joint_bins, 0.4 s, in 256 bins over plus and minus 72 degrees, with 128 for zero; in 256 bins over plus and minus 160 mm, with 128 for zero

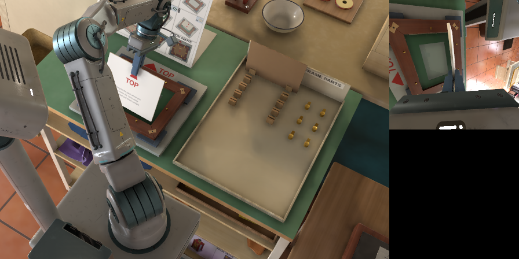R joints -59 49 -51 90 43 92 88, 450 260 167, -50 4 -86, -86 1 50, 3. Torso joints 582. Base. Camera -280 -302 1319, 47 23 -85, 49 -87 4

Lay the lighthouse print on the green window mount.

128 129 129 129 129 127 128 0 128 128 128 128
